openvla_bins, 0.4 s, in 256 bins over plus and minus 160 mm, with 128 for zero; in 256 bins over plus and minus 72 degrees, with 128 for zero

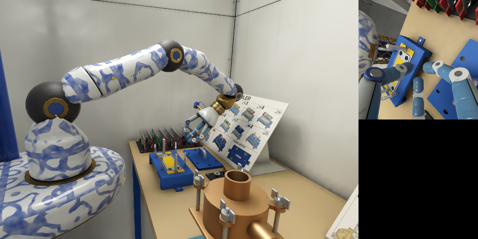R 37 69 836, -71 70 6, 67 66 34, 20, tips 0 -18 146, 15 9 146, -16 9 147. Base. Camera 1232, 2 -97 -25

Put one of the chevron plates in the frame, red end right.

151 107 221 144 136 88 36 128 128 128 128 128 128 128 128 128 128 128 128
